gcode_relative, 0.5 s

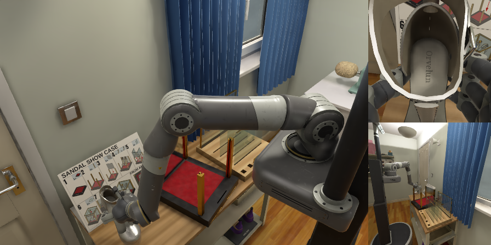R 637 376 875, 80 -2 -60, -2 -100 0, 51, tips 0 -39 176, 30 36 177, 0 35 178, -30 34 178. Base. Camera -90 733 1814, 54 -61 -57, -77 -64 -4

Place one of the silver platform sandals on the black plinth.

G91 G1 X-14.8 Y-51.3 Z100.9 A0.0 B0.2 C1.0 S35.7
